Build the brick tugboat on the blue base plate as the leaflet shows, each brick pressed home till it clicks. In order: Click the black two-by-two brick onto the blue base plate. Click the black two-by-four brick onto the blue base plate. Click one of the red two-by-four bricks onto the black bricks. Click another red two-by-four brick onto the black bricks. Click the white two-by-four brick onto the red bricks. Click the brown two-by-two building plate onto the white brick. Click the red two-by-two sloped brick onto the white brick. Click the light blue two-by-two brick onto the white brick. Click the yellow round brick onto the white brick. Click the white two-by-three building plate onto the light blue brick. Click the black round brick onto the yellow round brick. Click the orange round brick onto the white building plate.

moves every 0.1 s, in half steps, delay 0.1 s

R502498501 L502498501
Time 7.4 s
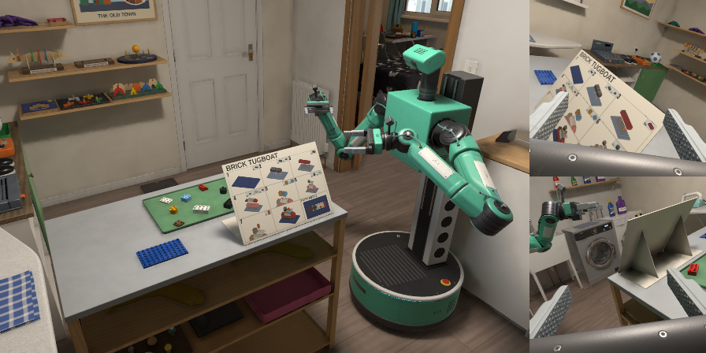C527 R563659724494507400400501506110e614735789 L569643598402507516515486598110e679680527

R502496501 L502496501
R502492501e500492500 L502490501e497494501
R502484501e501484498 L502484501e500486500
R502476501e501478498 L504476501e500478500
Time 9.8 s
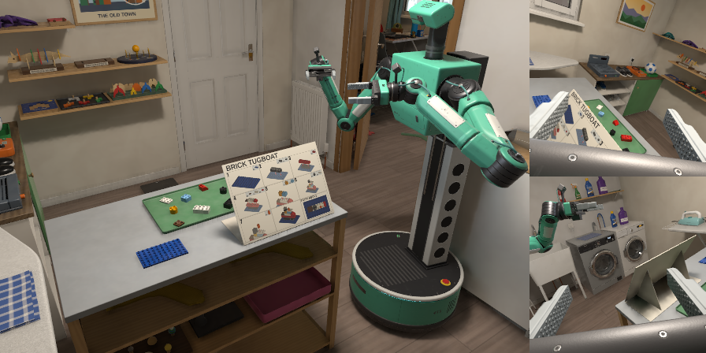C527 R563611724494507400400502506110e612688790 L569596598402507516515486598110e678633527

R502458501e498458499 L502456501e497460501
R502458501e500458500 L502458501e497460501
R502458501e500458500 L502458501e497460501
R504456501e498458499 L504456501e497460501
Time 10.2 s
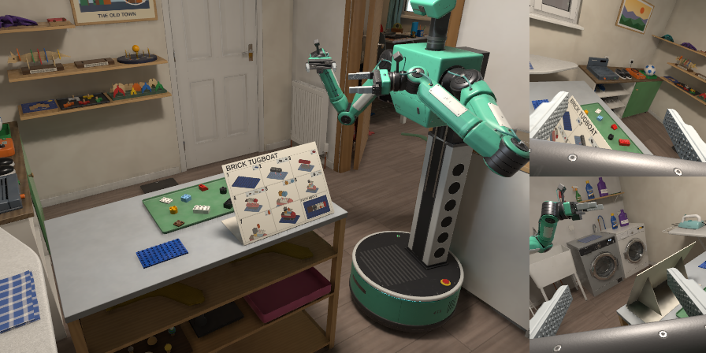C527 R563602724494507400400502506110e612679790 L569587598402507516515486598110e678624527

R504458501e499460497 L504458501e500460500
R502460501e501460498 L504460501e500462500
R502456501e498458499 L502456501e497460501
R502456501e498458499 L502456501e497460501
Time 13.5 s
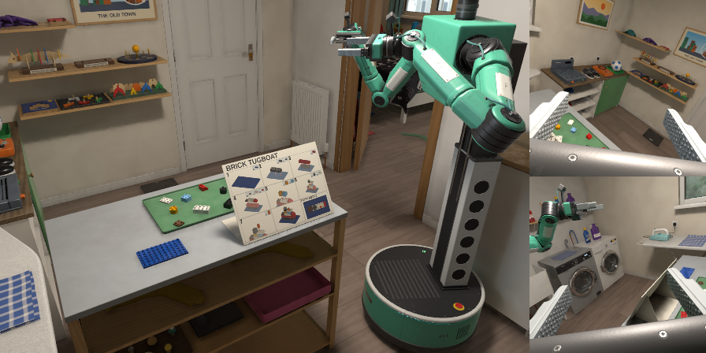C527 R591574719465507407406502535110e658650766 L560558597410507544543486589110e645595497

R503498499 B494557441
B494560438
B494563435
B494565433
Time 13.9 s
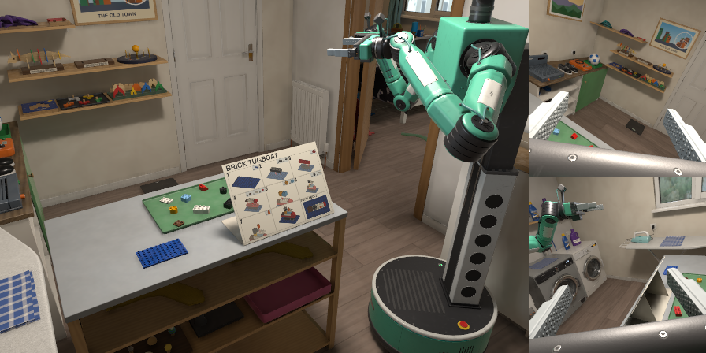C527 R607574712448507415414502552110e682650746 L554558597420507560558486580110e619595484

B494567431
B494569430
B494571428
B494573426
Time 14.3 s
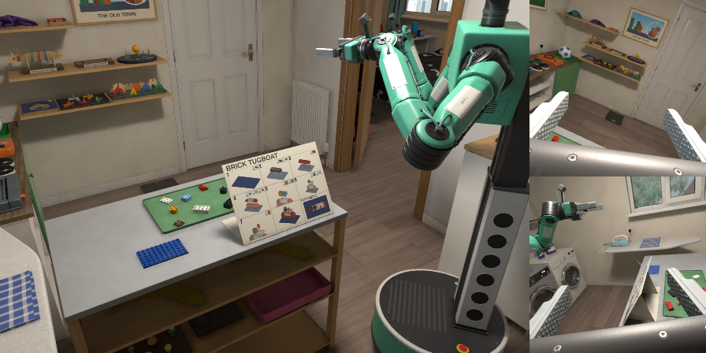C527 R624574700431507428427502569110e704650717 L548558599435507575574486566110e587595474

B494574424
B494574424
B494575423
B494576423
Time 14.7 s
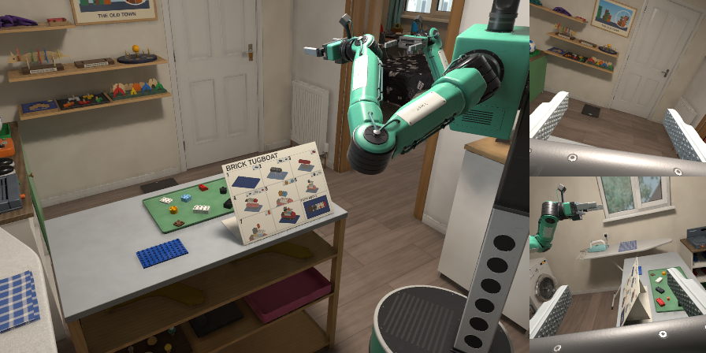C527 R639574683417507445445501584110e721650682 L541558603454507588587486547110e551595472

B494575423
B494575423
B494574424
B494574425
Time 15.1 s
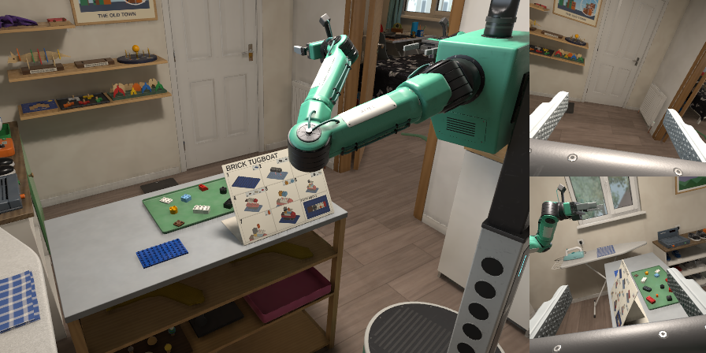C527 R649574663406507466466502594110e729650643 L536558608475507597596486525110e515595479

B494573426
B494571426
B494569428
B494568431
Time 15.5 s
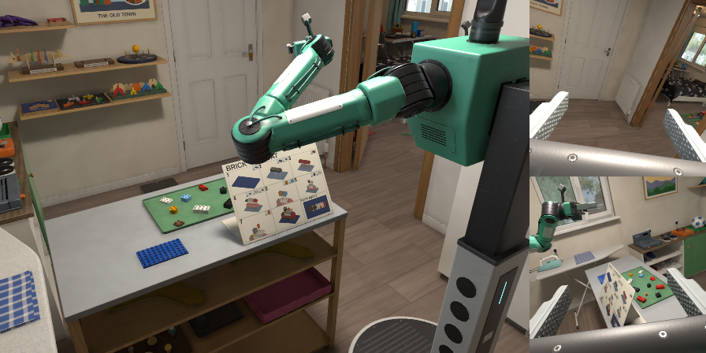C527 R655573642401507488488501599110e728650605 L532558613497507600599486503110e483595492

L503498499 B494566433
B495563435
B495561437
B494558441
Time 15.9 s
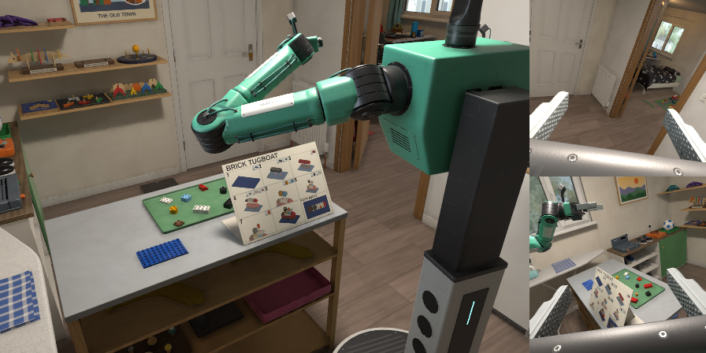C527 R655573624401507508508501600110e720650572 L529558619517507598598486484110e458595510

B494555444
B495552447
B495548450
B495544454
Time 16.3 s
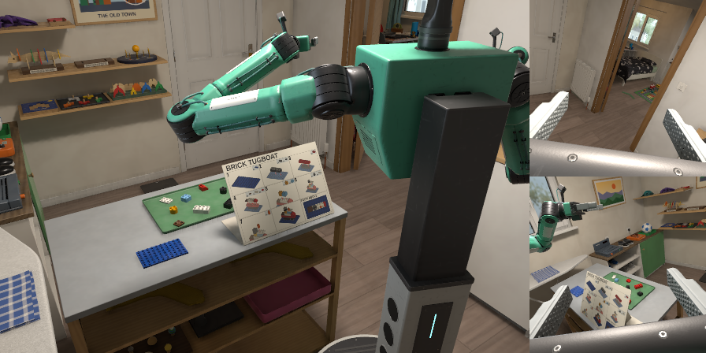C527 R653573608403507524524501597110e709650547 L528558624533507594594486468110e440595528

B495541458
B496538462
B496533466
B496529470
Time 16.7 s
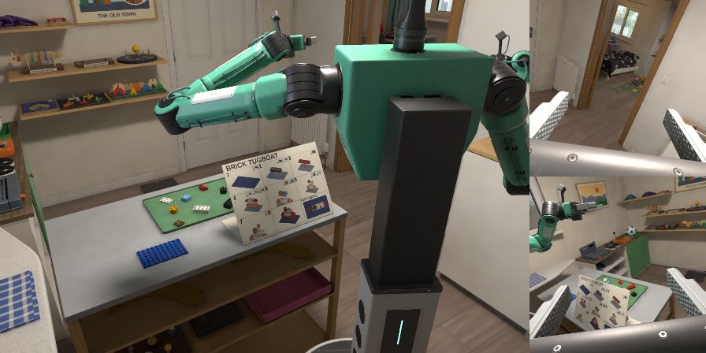C527 R650573597407507535535501594110e698650530 L528558628544507590589486457110e429595543

B497525474
B498521479
B498516483
B498512488
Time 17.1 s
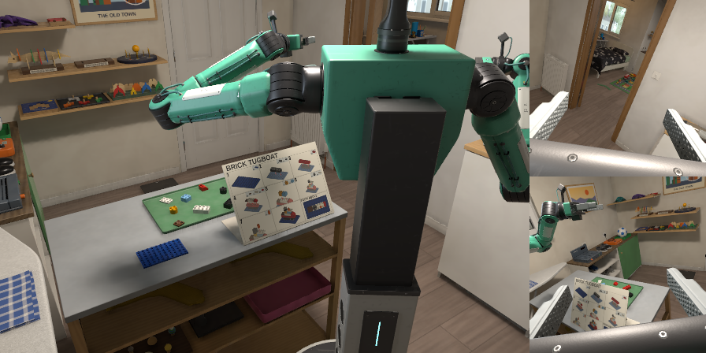C527 R648573591409507541541502591110e691650521 L528559631550507586586486451110e423595552

B499507492
hold
hold
hold
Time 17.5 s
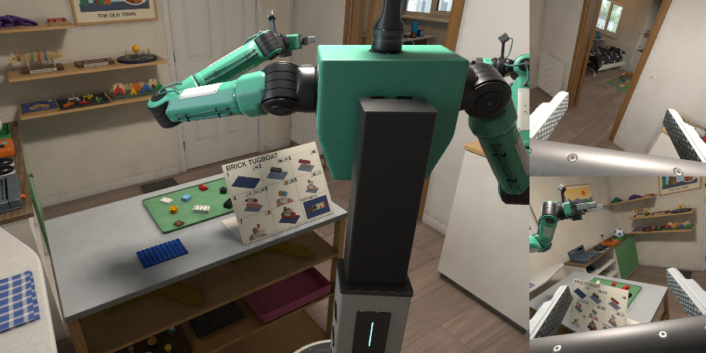C527 R648573590410507542543502590110e690650519 L528558631551507586586486450110e422595554

hold
hold
hold
B502503495
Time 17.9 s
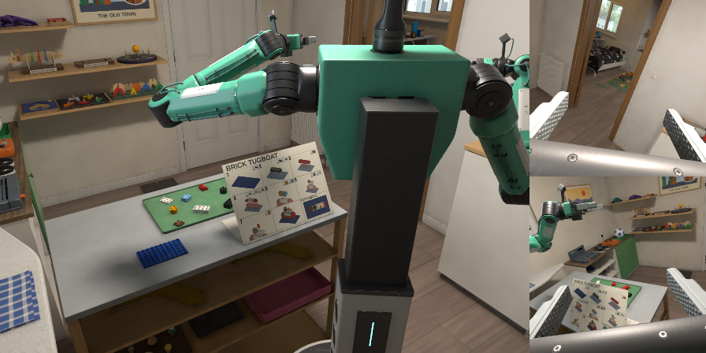C527 R648574590410507542543502590110e690650519 L529558631551507586586486450110e423595554

B507511482
B513520468
B515523463
B511517473
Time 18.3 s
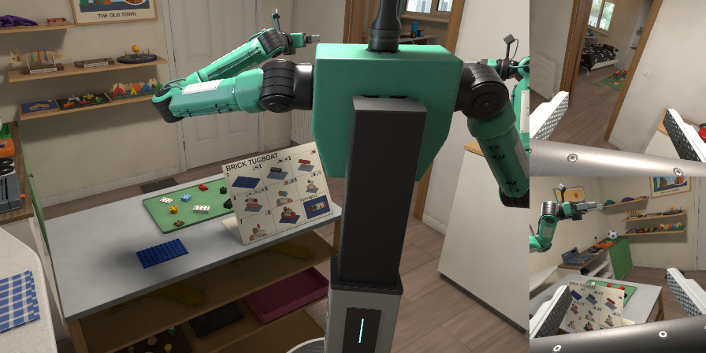C527 R650574589413507549550502587110e686650515 L534558639558507581581486444110e422595571

hold
hold
hold
hold
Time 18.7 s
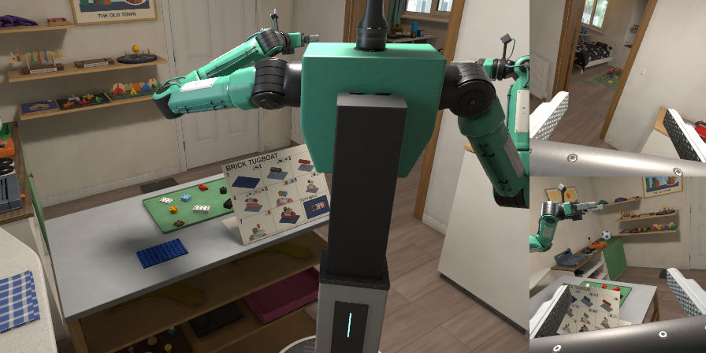C527 R650573588414507551551501586110e684650513 L535558640559507580580486442110e422595575

hold
hold
hold
hold
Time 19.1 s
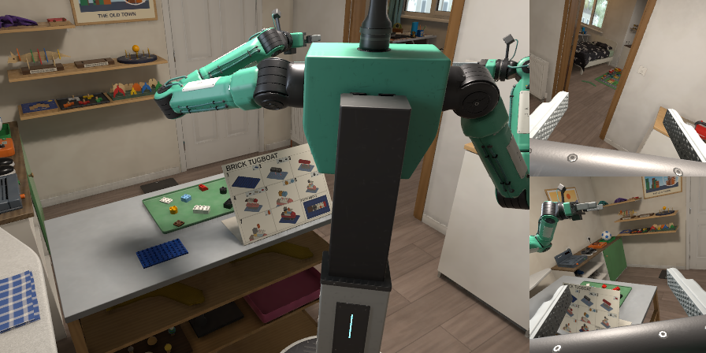C527 R649574589414507551551502586110e685650514 L535559641559507580580486442110e422595575

hold
hold
L501500498
L499508504496500499500
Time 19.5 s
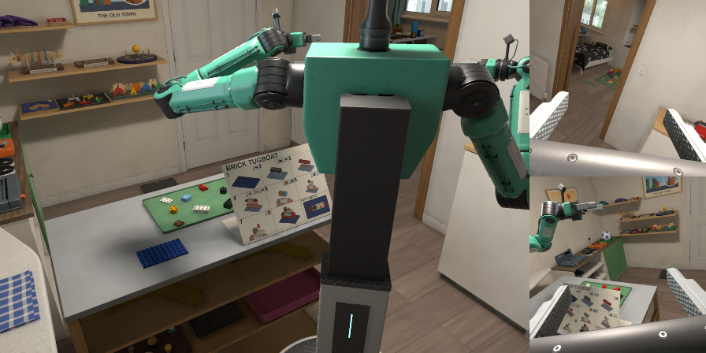C527 R650574588414507551551502586110e685650513 L535558641559507580580486442110e422595575

L498520510492498499500e501498503
L498538516485494500500e499494504
L496556522477492499500e500492504
L493574528469490496500e499490504
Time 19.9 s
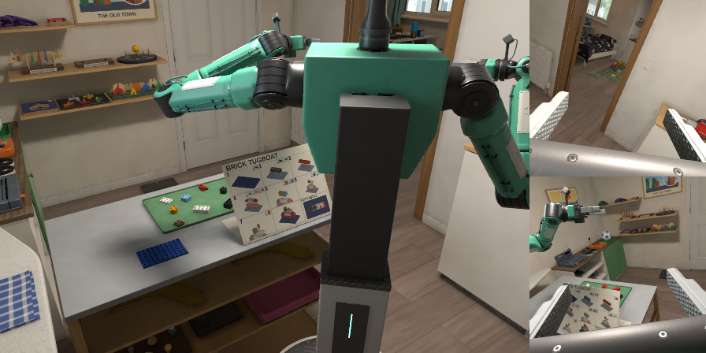C527 R650574588414507551551502586110e685650513 L535567645556516581582479447110e422594575

L488594530465486497500e500486504
L479610532460482499500e500484504
L469626531455478499500e499486502
L457638526452472501500e496488500
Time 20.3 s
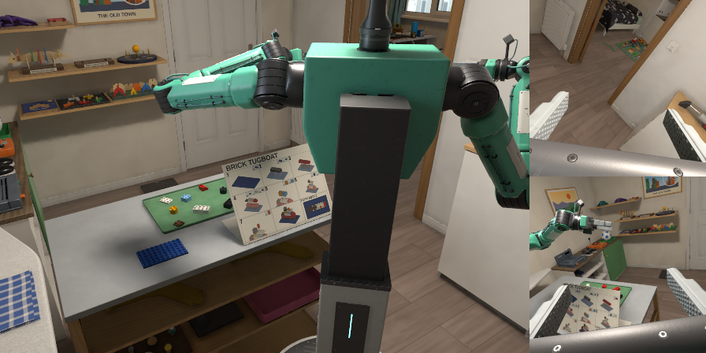C527 R650574589414507551551502586110e685650513 L530591652546539579587465467110e421591575

L446648517452466501500e497484501
L432652508454462503500e497480501
L421652499455458506500e494482500
L407650489456456508500e497484501
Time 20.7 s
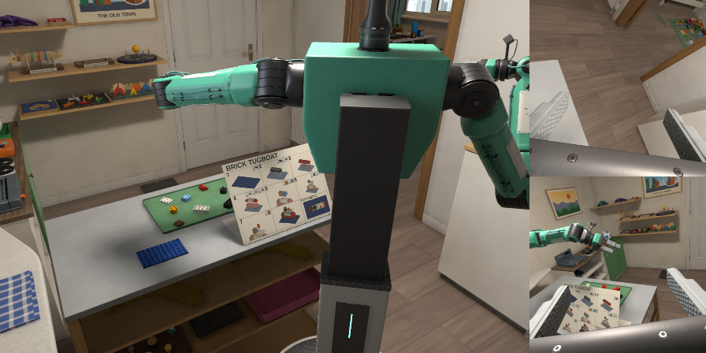C527 R650574588414507551551502586110e685650513 L516624655524567571592461505110e420587575

L397644479460454510500e496482499
L390634469465452512500e493484495
L387622460469452514500e498486499
L387608453473456515500e497490497
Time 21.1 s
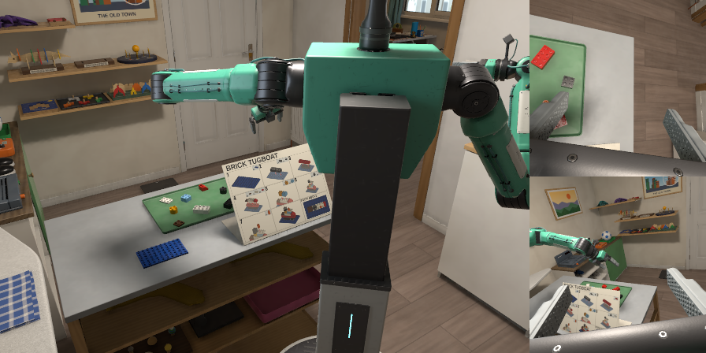C527 R649574588414507551551502586110e685650513 L493654649495585553585476546110e418583573

L392590451479458515500e497490497
L399574450483462517500e498488499
L413558453485468516500e498490499
L426546458489474513500e500494500
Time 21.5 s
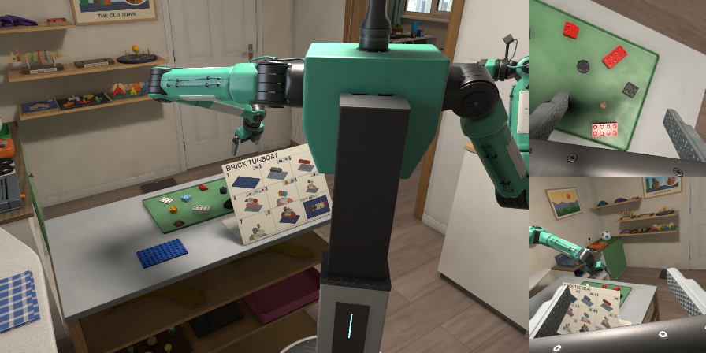C527 R649573588414507551551502586110e685650513 L471671639472589537571493571110e417581572

L440534466492478510500e497496497
L458520475495484507500e500498500
L478508485498492506500
hold
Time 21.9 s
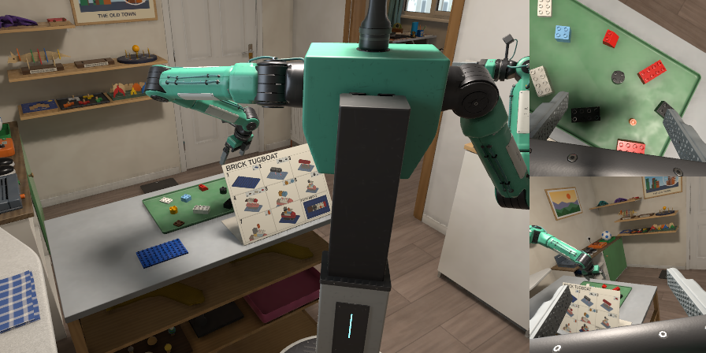C527 R649574588414507551551502586110e685650514 L461677634463588529562500579110e416580571

hold
hold
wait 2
L501498496
hold
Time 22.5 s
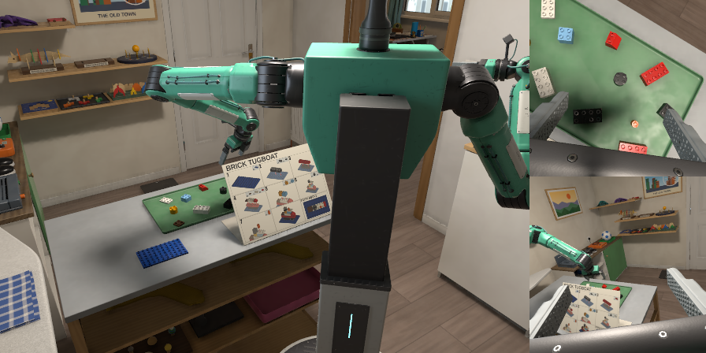C527 R649574588414507551551502586110e685650514 L461677634463588529562500579110e416580571

hold
L501496498
L508496507500494500500
L513496520500486500500
L519508529500476500500
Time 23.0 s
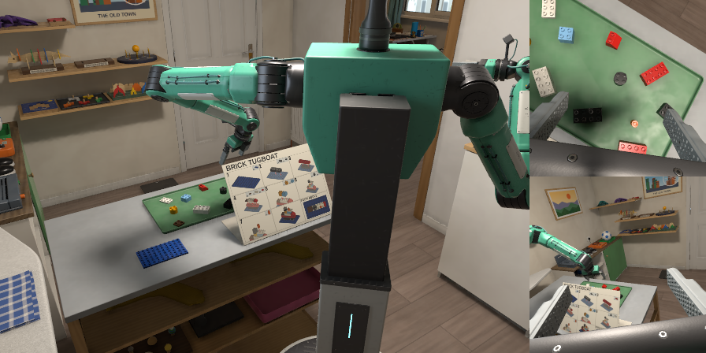C527 R649573588414507551551501586110e685650513 L462677635462588528559500581110e418581574

L521520530500468500500
L521528528500466500500
L519530527500466500460
L519532527500466500460
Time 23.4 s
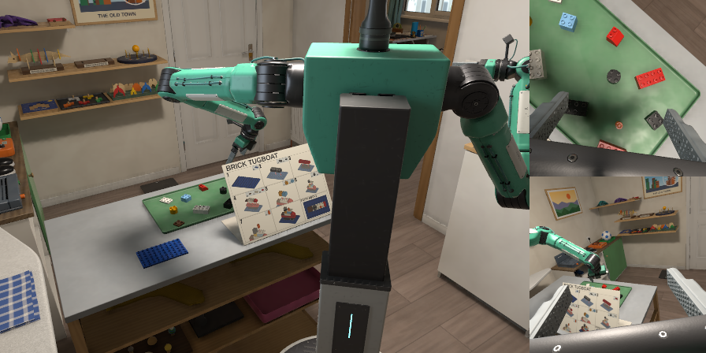C527 R650574589414507551551502586110e685650514 L466682642457588518539500592110e427586585

L520536525500466500460
L522536526500466500469
L522538526500466500500
L522540526502466501500e555530541
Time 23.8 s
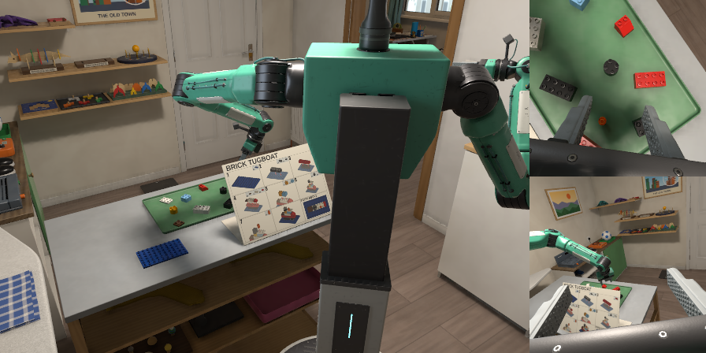C527 R650574588414507551551502586110e685650513 L471690648453588506514501599056e437593594

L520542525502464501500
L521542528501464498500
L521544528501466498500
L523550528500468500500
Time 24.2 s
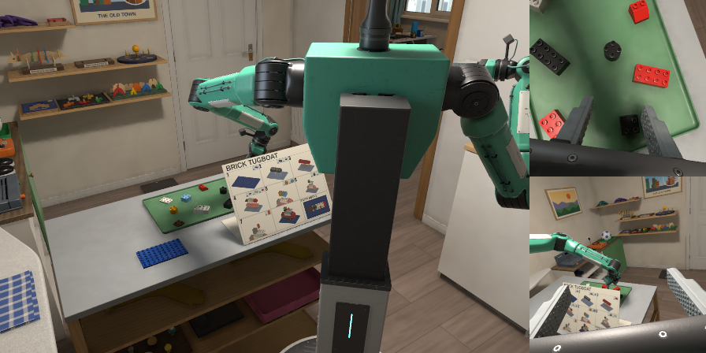C527 R650574588414507551551502586110e685650513 L475700654454588493486500599056e449601601

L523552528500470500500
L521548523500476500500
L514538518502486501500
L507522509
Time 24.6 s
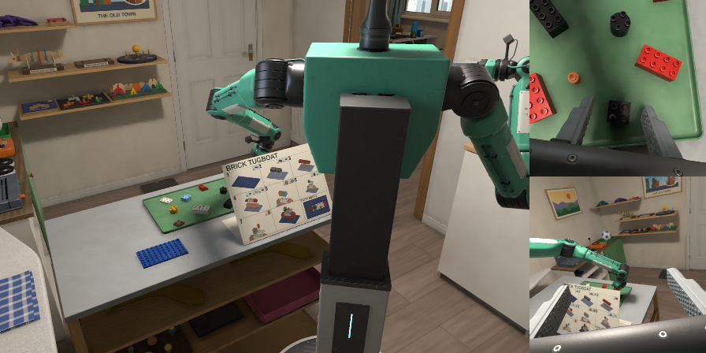C527 R650574589414507551551502586110e685650513 L480711660456588483467501594056e462610605

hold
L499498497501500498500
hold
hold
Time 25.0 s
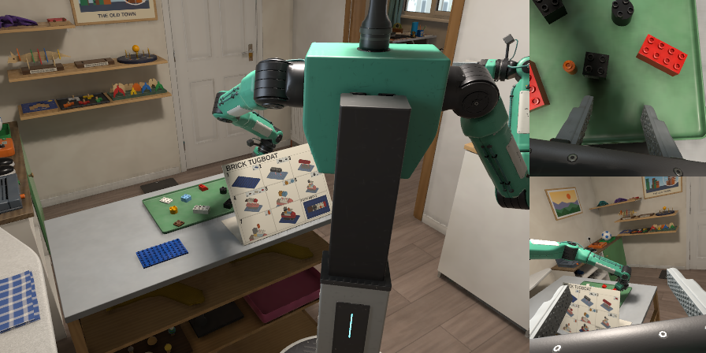C527 R650574588414507551551501586110e685650513 L480713661456588484466500594056e463610605

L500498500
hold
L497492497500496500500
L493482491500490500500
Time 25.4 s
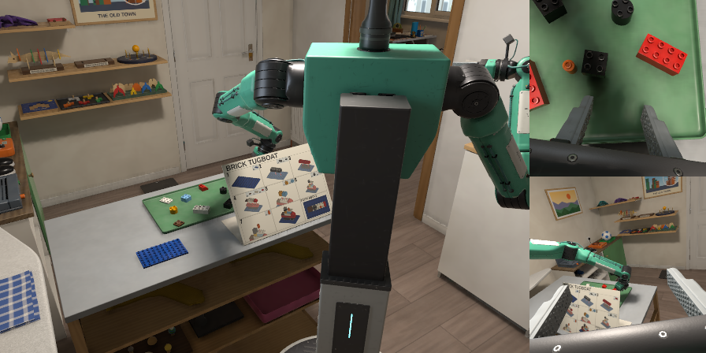C527 R650574589414507551551502586110e685650513 L480712661456588483465501594056e463610605

L492476488500482500500
L493480486500472500500
L491486486500466500500e499496502
L491490486500464500500
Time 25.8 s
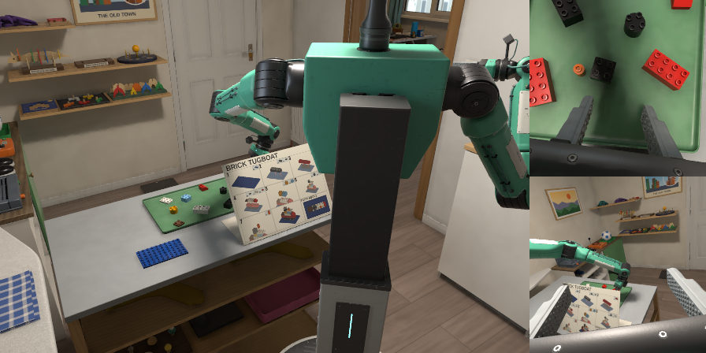C527 R650574588414507551551502586110e685650513 L479709658460588475447500585056e460609604

L492492488500464500500
L493494486500464500500
L493494486500466500500
L493494486500466500500
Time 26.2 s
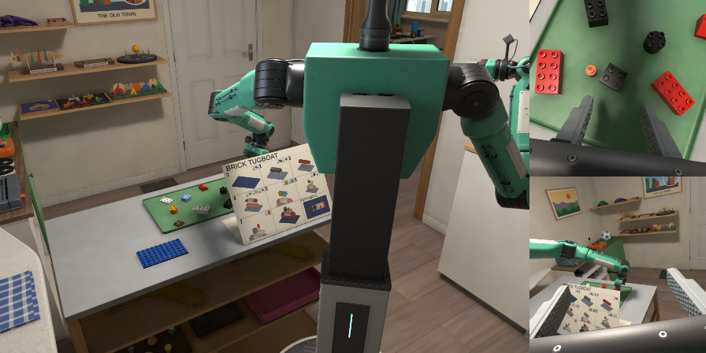C527 R650574588414507551551502586110e685650513 L477707656468588466427500568056e459609603

L492496488500464500500
L494496489500464500500
L494498489500464500500
L494498489500464500500
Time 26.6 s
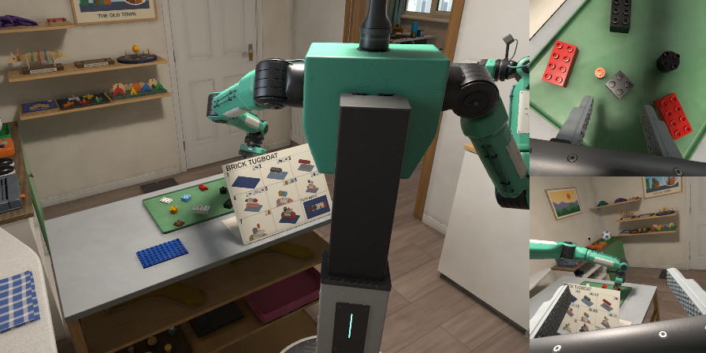C527 R650574588414507551551502586110e685650513 L475707654478588458411500546056e458610602

L496498488500464500500
L495498490500466500500e495500496
L495500490500466500500e495500496
L495500491500464500500e496504494
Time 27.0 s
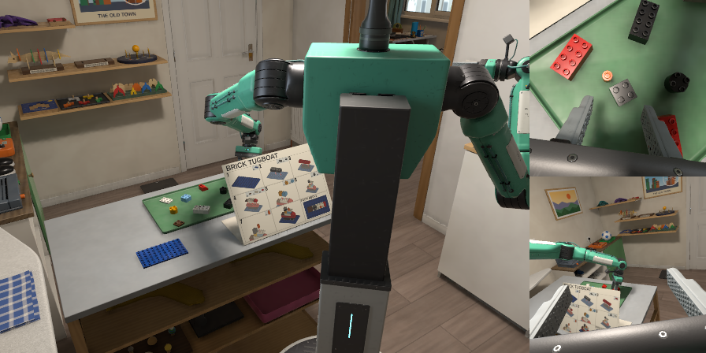C527 R650574588414507551551502586110e685650513 L474707652490588454402500521056e455611600

L494500489500464500500
L494502489500466500500
L495502490501466498500
L495504491501464498500
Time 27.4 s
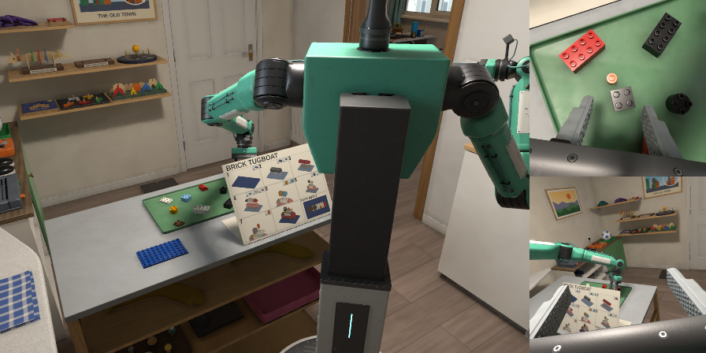C527 R650574588414507551551502586110e685650513 L473708650503588453400500494056e452612597

L493506491500464500500
L493508491500466500500
L494512489500470500500
L493518491500478500500
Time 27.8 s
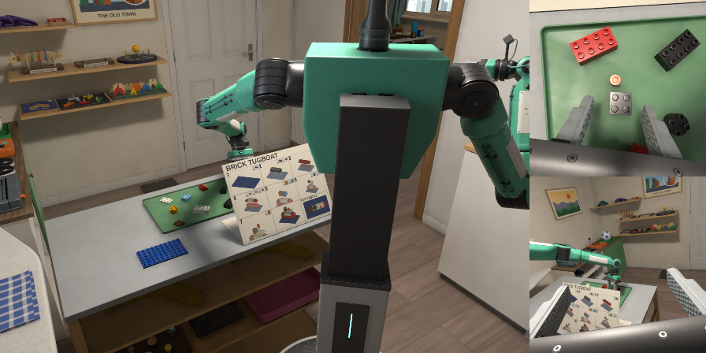C527 R649574588414507551551502586110e685650513 L471711648515588456406500467056e449614594

L494516493500488500500
hold
hold
hold
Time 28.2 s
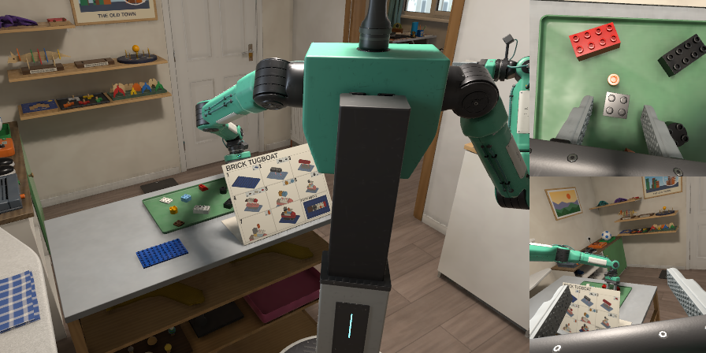C527 R650574589414507551551502586110e685650513 L471713648517588456407500464056e449615593

L503514493
L505530487500498500500
L504536489
L502530494
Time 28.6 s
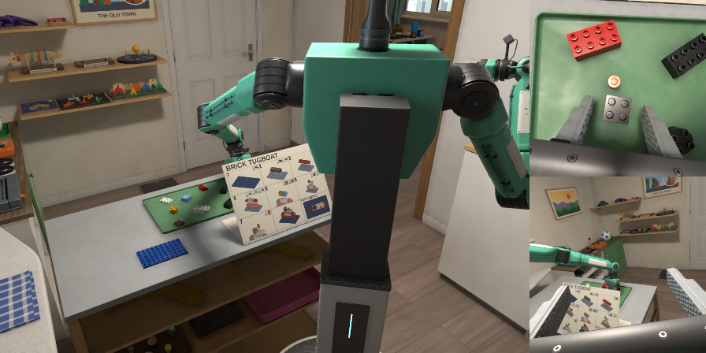C527 R649574588414507551551502586110e685650513 L471718646517588456407500463056e451618593

L501516496
hold
hold
L501498498503500499460
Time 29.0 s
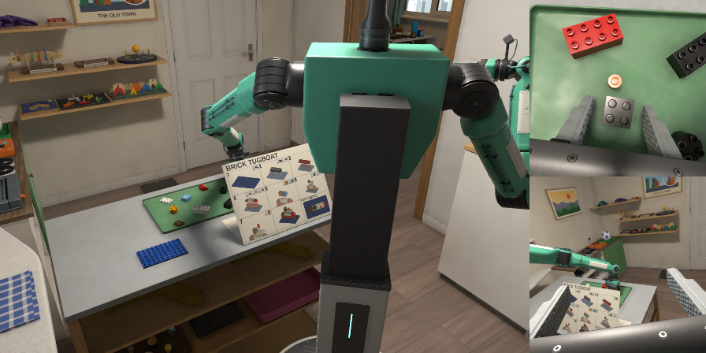C527 R650574588414507551551502586110e685650513 L472720646517588456407500463056e453619593

L501498498503500499460
L499498497500500500460
L499498497500500500490
L501498498500500500490
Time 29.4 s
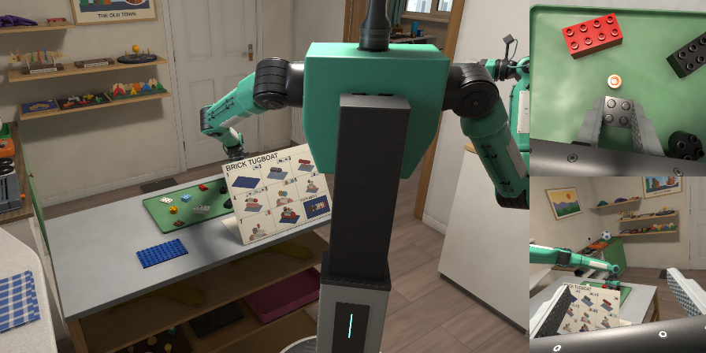C527 R650574588414507551551502586110e685650513 L471720646518588457407500463031e452619593

L501498498500500500490
hold
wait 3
L499474497e486480503
L493450495
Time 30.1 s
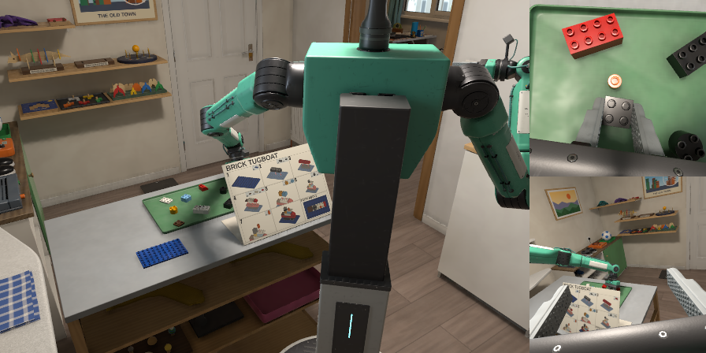C527 R650574588414507551551502586110e685650513 L472720646518588457407500463031e451618593

L458452488500504500500
L420468473500510500500
L404478454500520500500
L406484437500528500500
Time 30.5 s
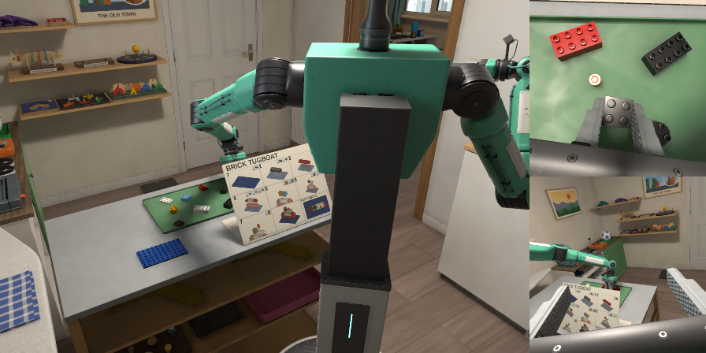C527 R650574588414507551551502586110e685650513 L460711643515589456405500468031e439611587

L413488425500534500500
L422490420500536500500
L428492416499538502500e449462456
L434492416499538502500
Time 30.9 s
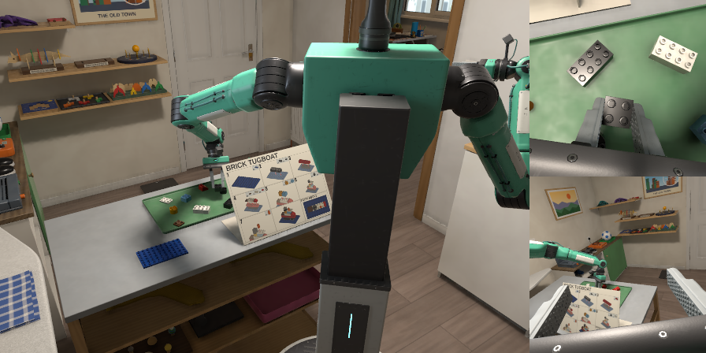C527 R649573588414507551551502586110e685650513 L442709627503589454400500494031e426604576

L438494417500538500500
L442498417500538500500
L446498414500538500500
L448498413499538502500
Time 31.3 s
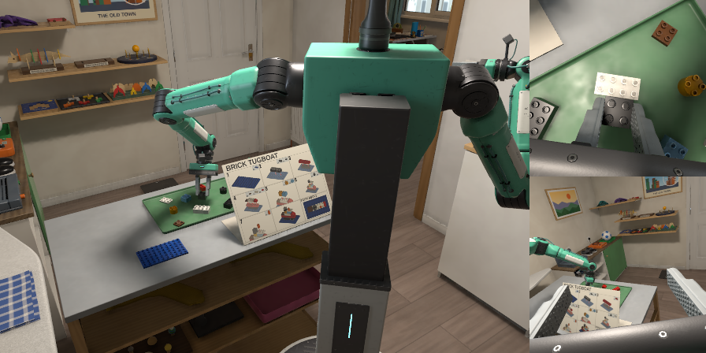C527 R649573588414507551551502586110e685650513 L428709609489589455403500523031e417596565

L450498414499538502500
L455498413500538500500
L455500411500538500500
L459502408500538500500
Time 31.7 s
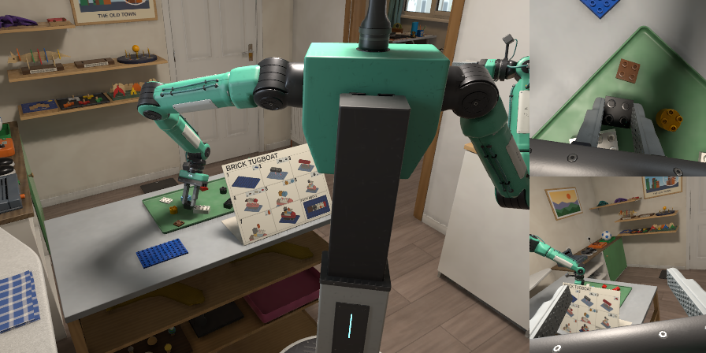C527 R649573588414507551551502586110e685650514 L417709590476589460413500550031e410587554

L464504406500538500500
L465504402500538500500
L471506400499536502500
L478510397499534502500
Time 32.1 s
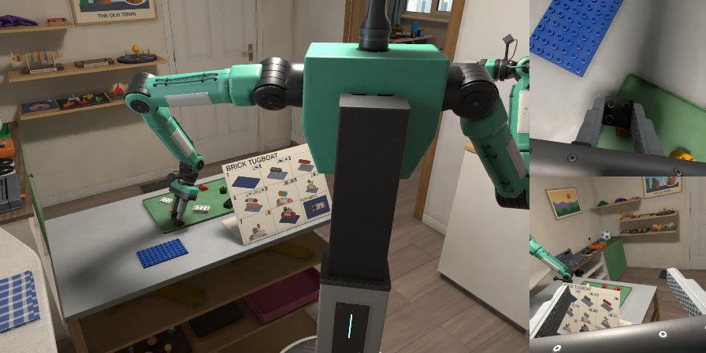C527 R649573588414507551551502586110e685650514 L409710570466588468431500573031e407579546

L490512395500530500500
L502514397500526500500
L515514418502516501500
L521512442502506501500
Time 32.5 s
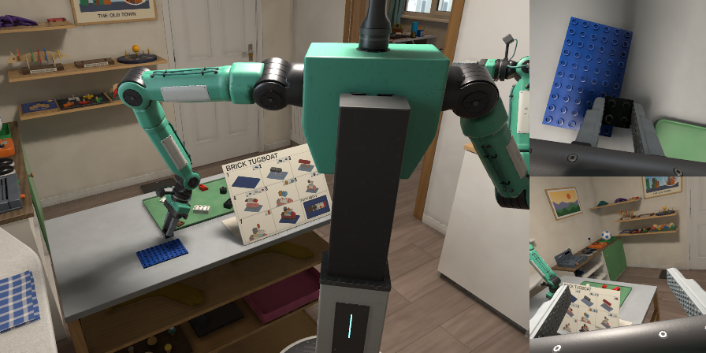C527 R649573588414507551551501586110e685650514 L407713548460588476448500586031e406576543

L516506470
hold
L501500498498500499500
hold
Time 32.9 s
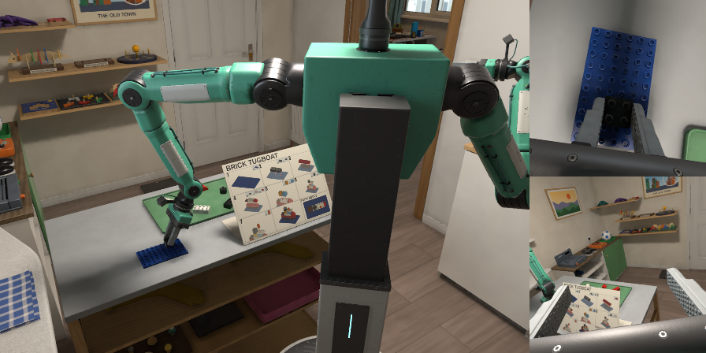C527 R649574589414507551551502586110e685650514 L410714543459588477449500586031e406577543

L501498498
L501498498
L501504496
L505510493
